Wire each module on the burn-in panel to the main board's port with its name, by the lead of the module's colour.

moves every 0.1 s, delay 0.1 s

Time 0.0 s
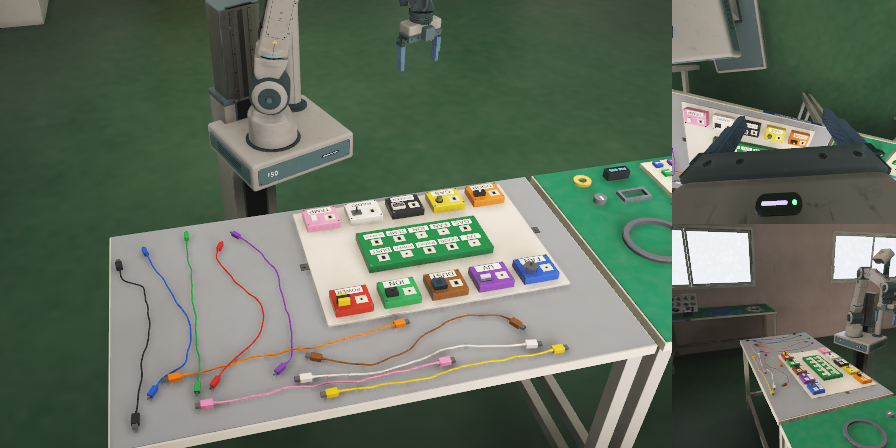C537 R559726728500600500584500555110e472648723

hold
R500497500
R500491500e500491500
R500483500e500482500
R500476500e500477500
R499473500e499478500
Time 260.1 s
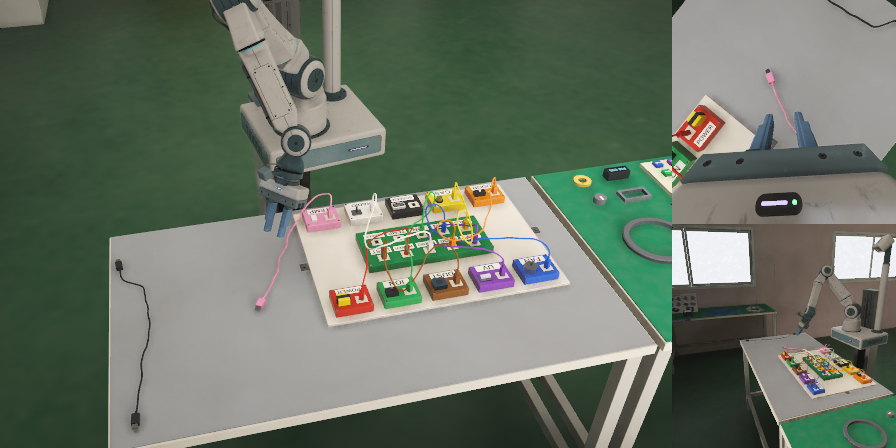C537 R463773594475588460415500553029e443648655

R494515477485488508500
R494518479485489507500
R495520481484489507500
R496522483484489506500
R497525484486490505500
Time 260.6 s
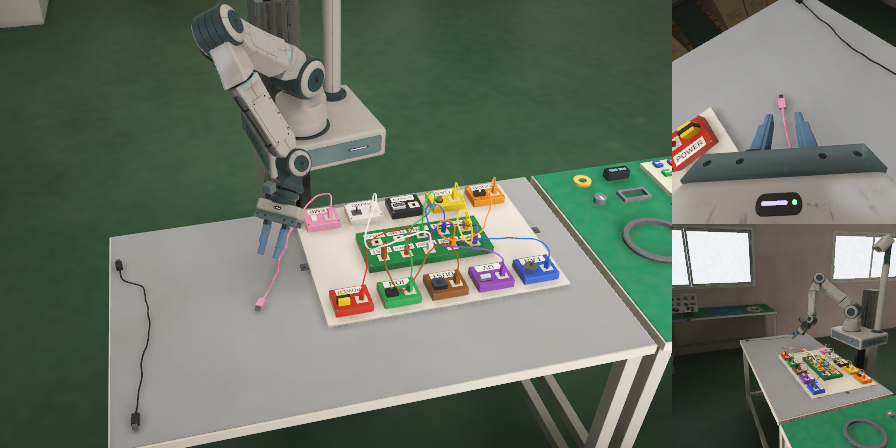C537 R459784582475568431406500534029e432668640

R497524488491494503500
R498521491496497501500
R499513495
hold
hold
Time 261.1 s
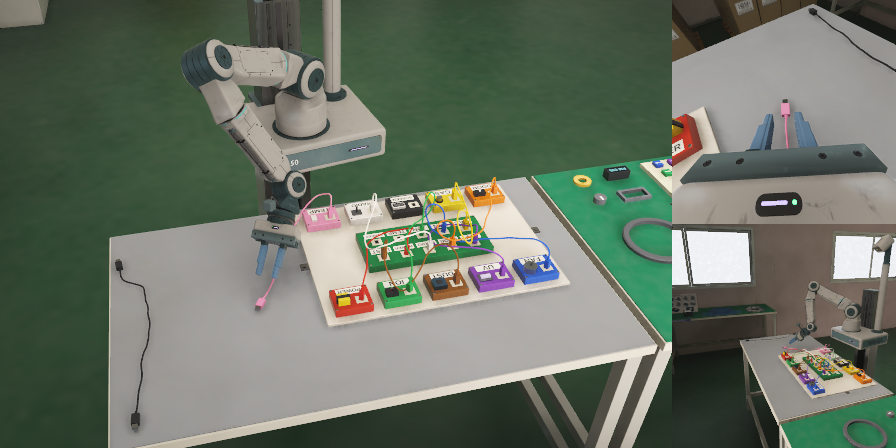C537 R458792578478562425404500528029e428680634

hold
hold
R498503494500500500496
R496507487
R494511481
R493515480
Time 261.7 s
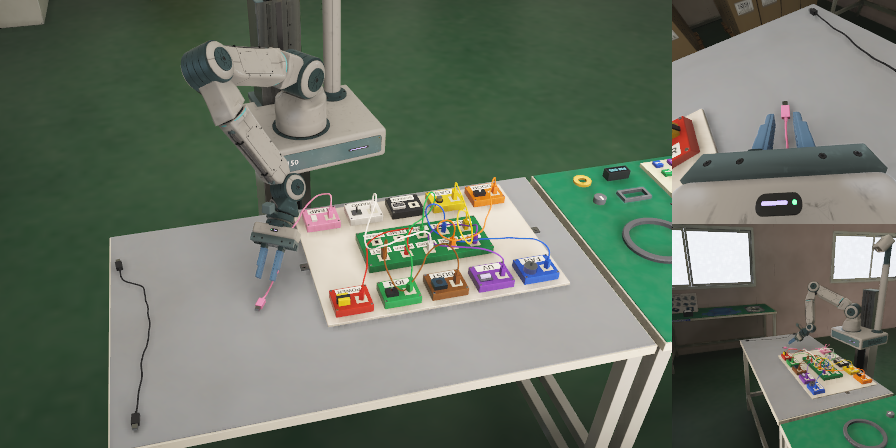C537 R457794575478562425404500528025e427683633

R494518482
R495521486
R497516492
R499511497
hold
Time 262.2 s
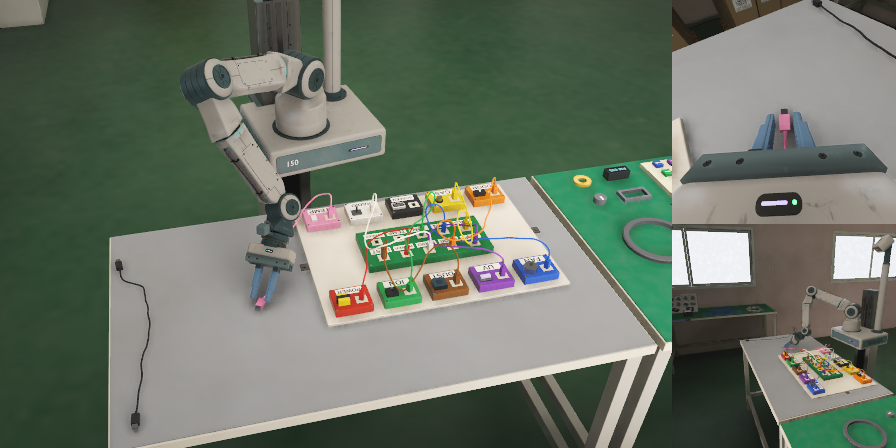C537 R455803568478562425404500528025e426691630

hold
hold
R500500500500500500475
hold
hold
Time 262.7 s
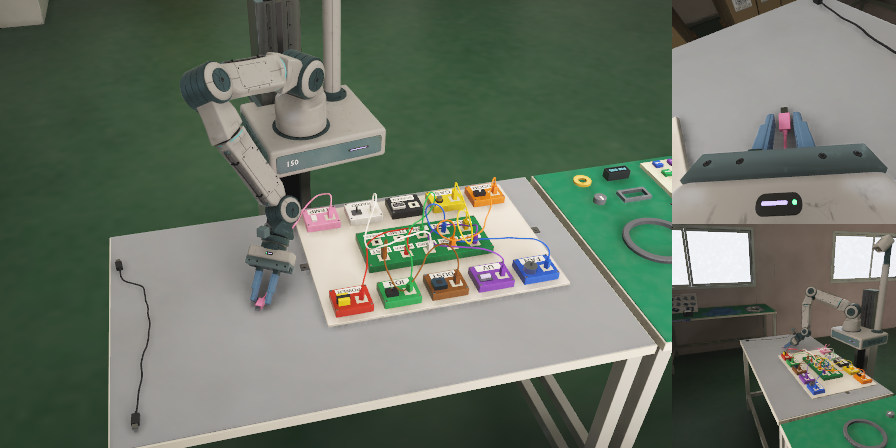C537 R455804568478562425404500528016e426691630

hold
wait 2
R501489503
R502478506
R504466510503496499500
R506462512507491498500
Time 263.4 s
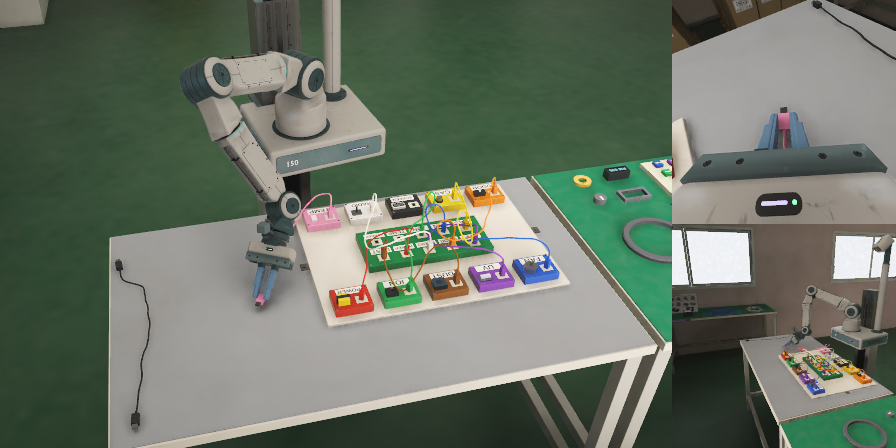C537 R456798569478562425404500528015e427683633

R508463512509487498500
R509467512511485498500
R510471512512485499500
R511472513512485500500
R514473514511485500500
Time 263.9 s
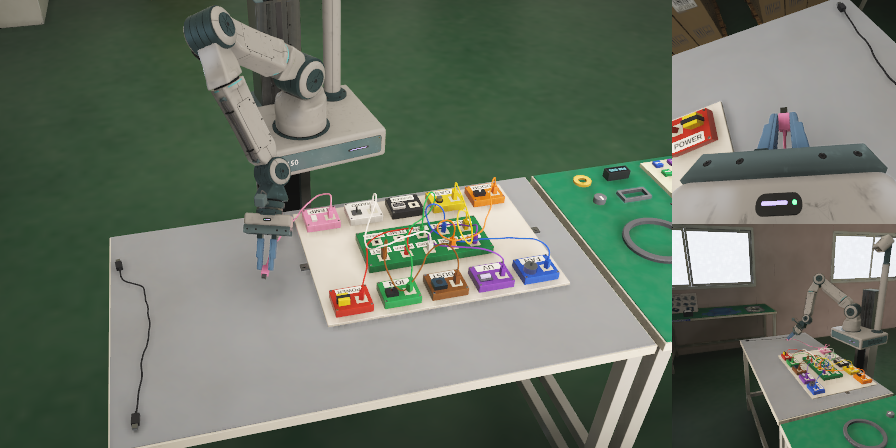C537 R459782575495574433400500507015e430662646

R515474514512484500500
R516477515512484501500
R519478516512485502500
R521481517511485502500
R522482517511485503500
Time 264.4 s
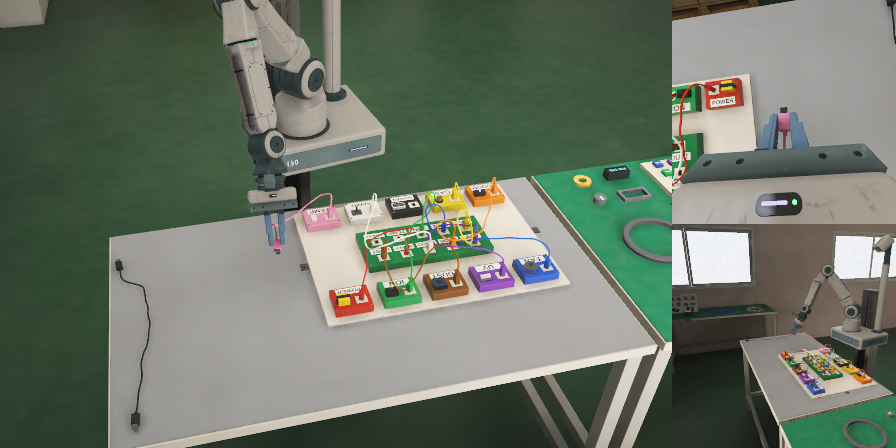C537 R468768583511587452403500477015e452642659

R521485517511485503500
R521488516510486504500
R519492516509488504500
R517494514507490504500
R511496508504494502500
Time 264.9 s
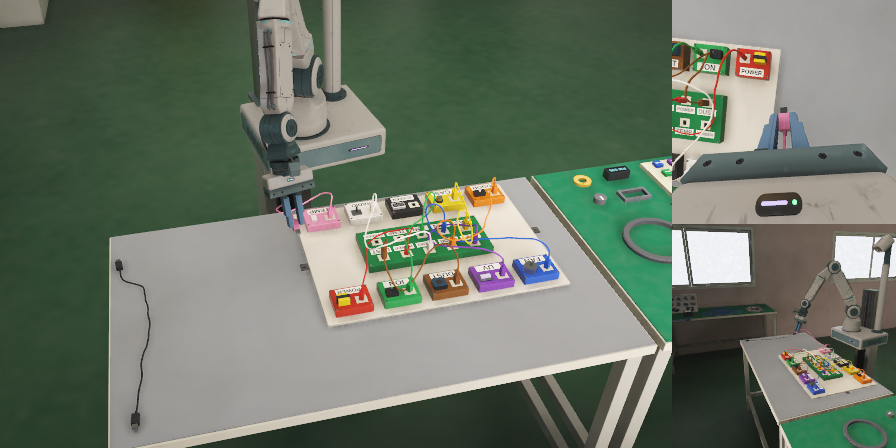C537 R478762591515594469410500456015e468637663

hold
hold
hold
hold
B501500500
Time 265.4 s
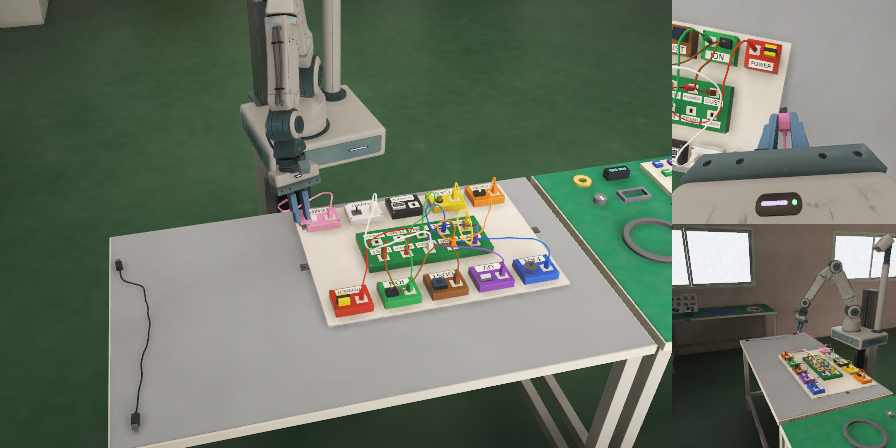C537 R481761593515595474413500451015e471636664

B510500500
B523500500
B533500500
B532500500
B519500500
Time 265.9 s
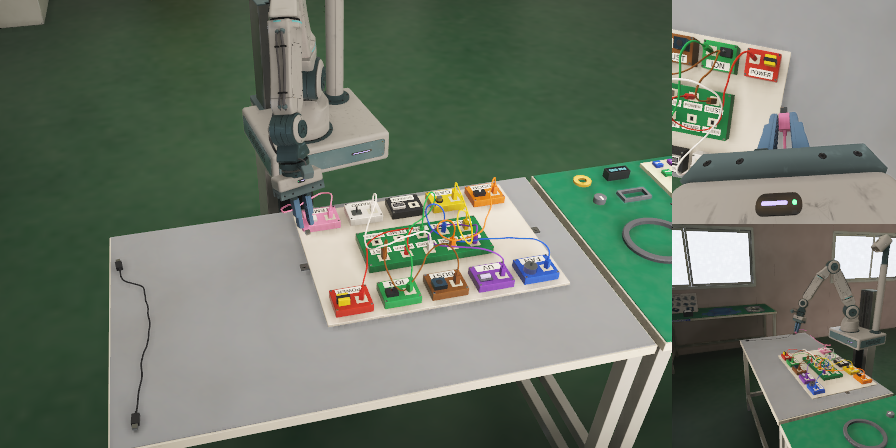C537 R485761584515595474413500451015e475636654

R499499503500500500500
hold
hold
hold
R500500499
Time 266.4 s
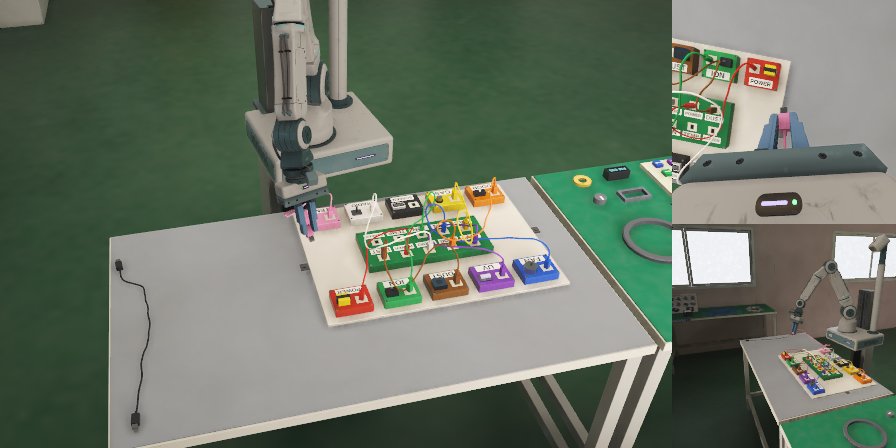C537 R485761582515595474413500451015e475636652

hold
hold
hold
R505499504502497501500
R512497509504493503500
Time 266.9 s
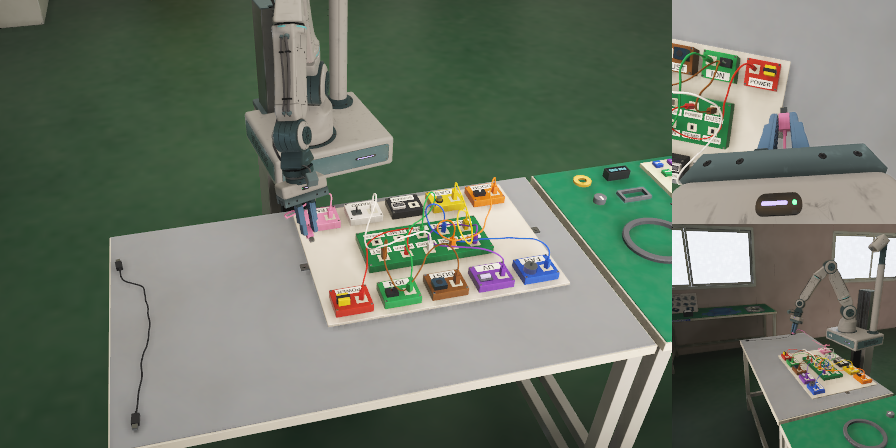C537 R485761582515595474413500451015e476636653

R520497514507489505500
R525497518509486507500
R528498520510484508500
R529499521509484508500
R529500520508484508500
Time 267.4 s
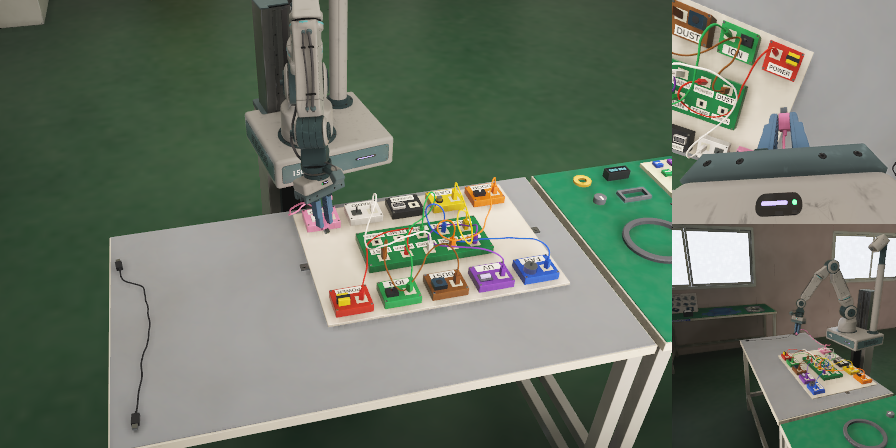C537 R497760590509599490427500432015e486635654

R528500520508484509500
R528500520508484509500
R529501520507484510500
R529502520506485510500
R529503520506485510500
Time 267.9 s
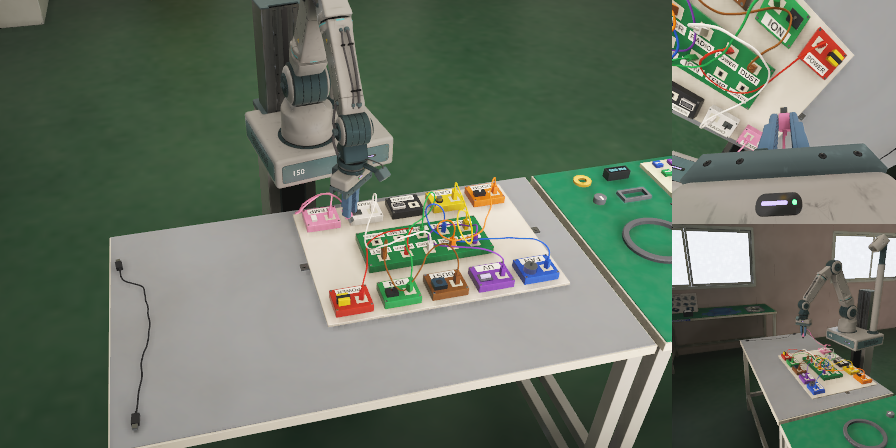C537 R512760600493600504449499414015e497636655

R528504520506484511500
R528505520505484511500
R528507520504484511500e524509497
R527509520503484511500e526510497
R526513519502484512500e530513497
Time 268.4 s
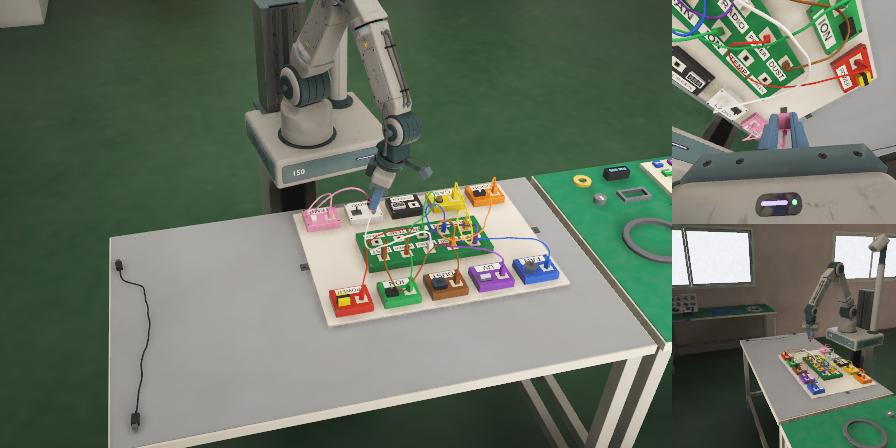C537 R526763611472596507475500403015e510641653

R525516518502484512500
R524519516501484512500
R521522515500485512500
R517526513499485512500
R514529511499484511500
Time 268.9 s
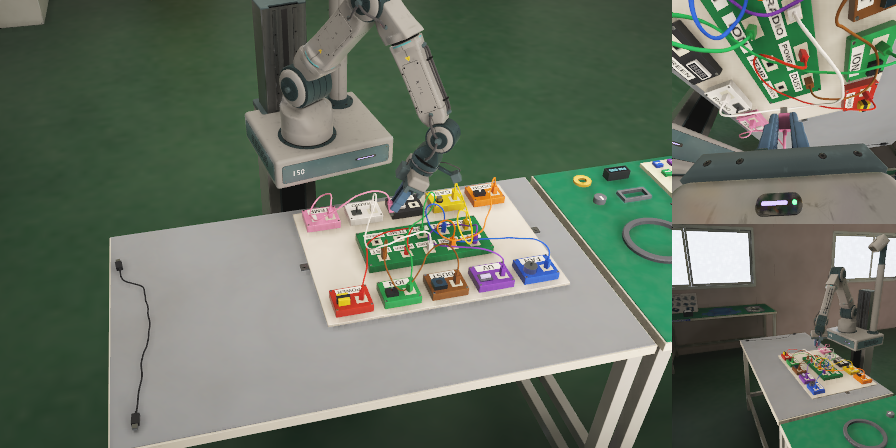C537 R538771619453588500500500400015e524648653

R511532508499485510500
R508533506499488509500
R505529504499493505500
R502522501e520517505
R500512500
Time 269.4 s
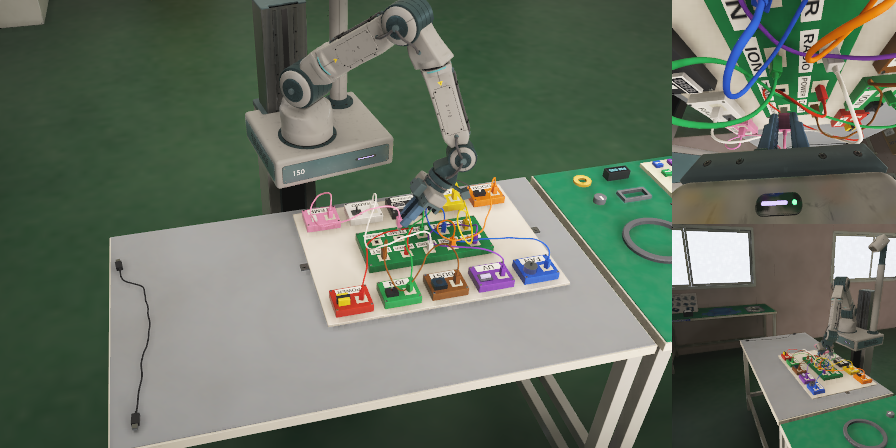C537 R543788623440579486523500403015e544664654

R500504500500500500500
hold
hold
R500505501
R501511502e509509503
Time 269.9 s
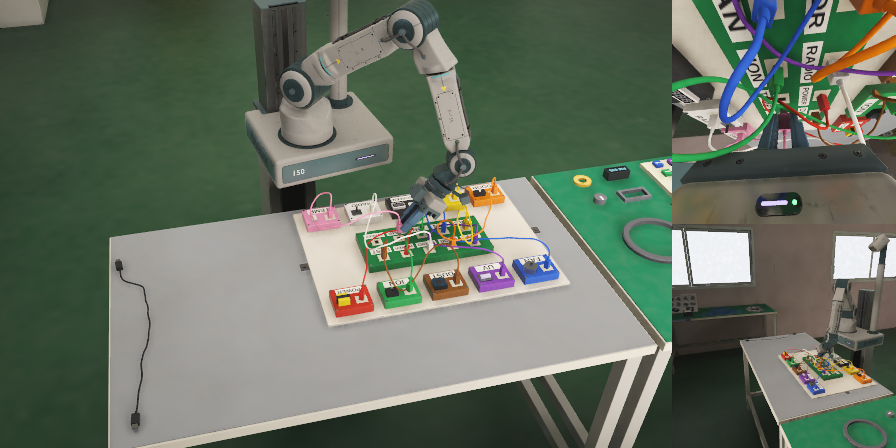C537 R543790623440579486523500403015e546665654

R501511501501499501500e511509506
R501507500e508506506
R500505500500500500500
R499505500
R499504500
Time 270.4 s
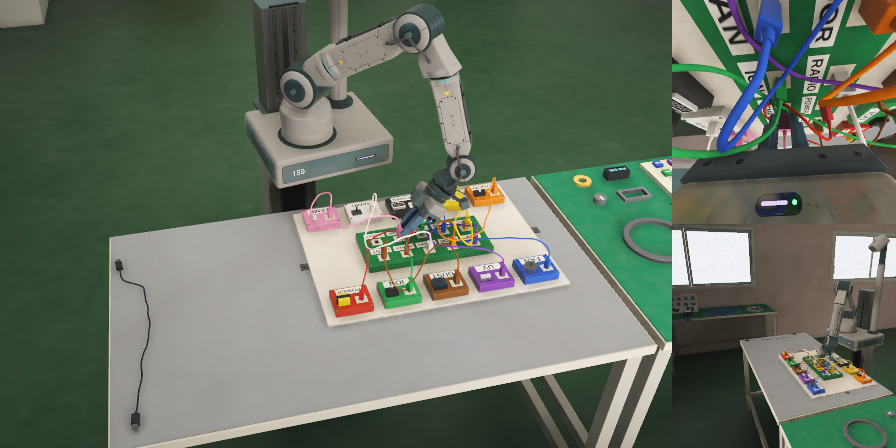C537 R543794623440579486524501403015e549668656

hold
hold
hold
R499505500
R499509500e507507503
R499510500e510509506
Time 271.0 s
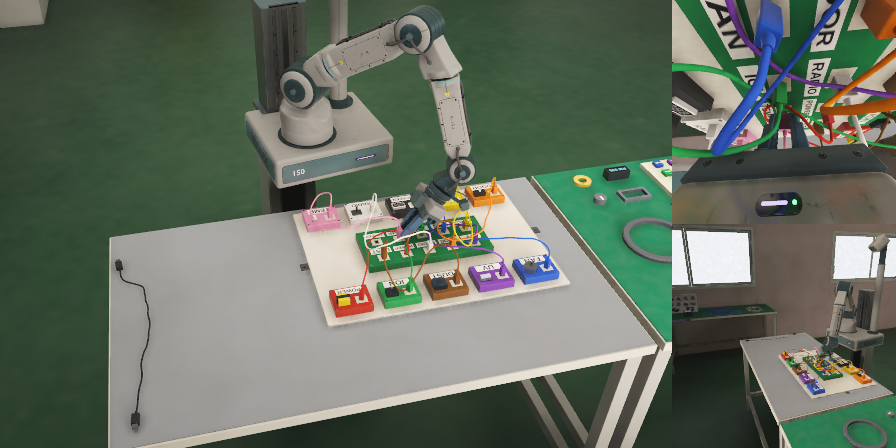C537 R543796623440579486524501403015e551670656

R499510500e509508505
R499510500e506508502
R499512500
hold
hold
